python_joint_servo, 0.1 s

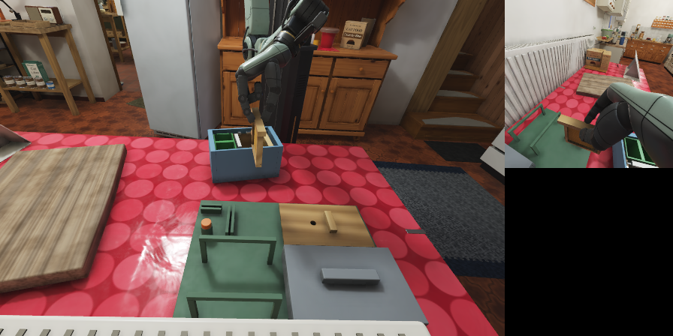R joints -79 10 110 -42 -99 99, 326 481 313, 19 44 -88, 90 -43 -2, 4, tips 20 40 148, 21 71 150, 8 54 76, -14 52 68. Torso joints 803. Base. Camera 600 904 539, -43 -67 -60, -86 50 5
arm.servo_j([-1.373, 0.183, 1.912, -0.737, -1.730, 1.727])
arm.gripper.move(0.004)
arm.move_thumb(0.020, 0.040, 0.148)
arm.move_index(0.021, 0.071, 0.150)
arm.move_middle(0.008, 0.054, 0.076)
arm.move_ring(-0.014, 0.052, 0.068)
torso.move(0.803)
base.move(0.000, 0.000, 0.000)

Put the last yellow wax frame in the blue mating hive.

arm.servo_j([-1.407, 0.026, 2.066, -0.740, -1.744, 1.736])
arm.gripper.move(0.000)
arm.move_thumb(0.023, 0.059, 0.142)
arm.move_index(0.024, 0.053, 0.143)
arm.move_middle(0.008, 0.053, 0.077)
